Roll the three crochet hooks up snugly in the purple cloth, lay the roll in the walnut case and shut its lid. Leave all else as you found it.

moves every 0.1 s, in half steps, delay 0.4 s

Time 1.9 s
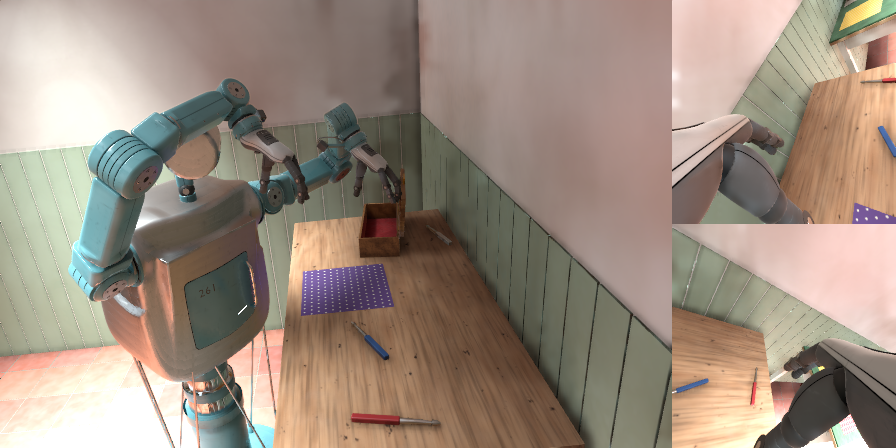C522 R464585508500600500580500440096t515488623i521606624m504606625e405551461 L516613567500600500420500560096t515512623i521394624m504394625e488610637

hold
L506498501499498497500
L518494504495496492500
L531488507491494488500
L543482510489492484500
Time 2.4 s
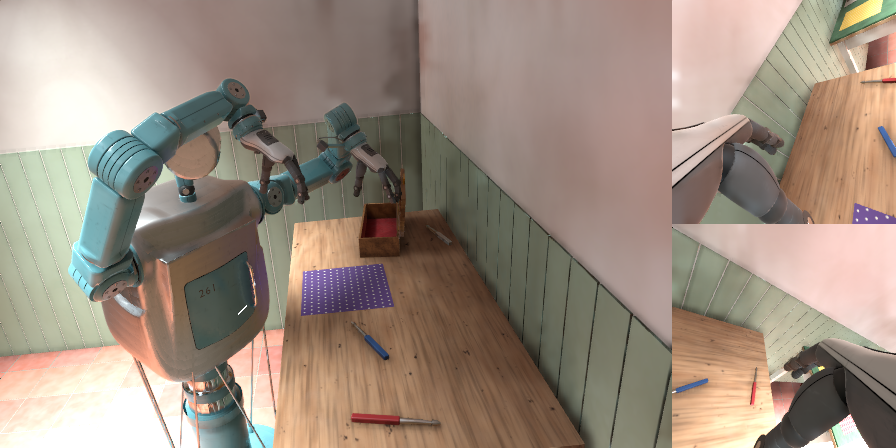C522 R464585507500600500580500440096t515488623i521606624m504606625e405551461 L516613567500600500420500560096t515512623i521394624m504394625e488610637

L553478517487488480500
L564476526484484476500
L572474536483480471500e511558483
L579474544483476471500e514566478
L583476556483472471500e512564472
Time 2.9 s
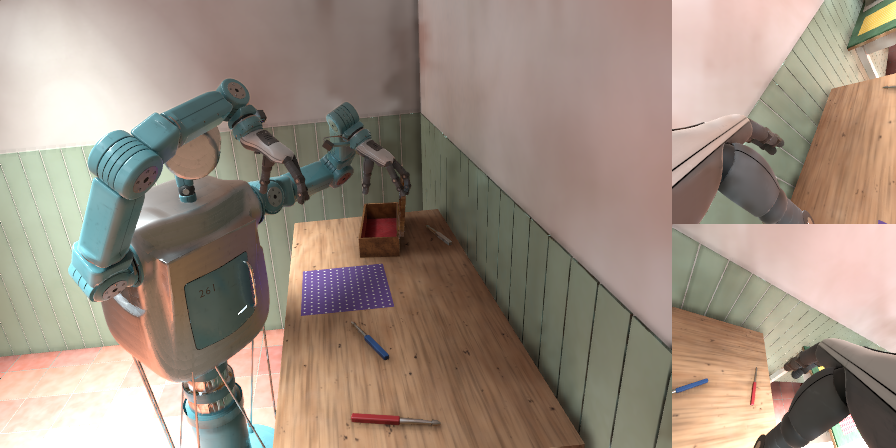C522 R464585507500600500580500440096t515488623i521606624m504606625e405551461 L524610568510599494417512555096t515512623i521394624m504394625e489613637

L585482567485466472500e510566469
L584492581485460474500e510568461
L580504590488456478500e511572452
L575518596490454482500e511570445
L566536598493452489500e510568438
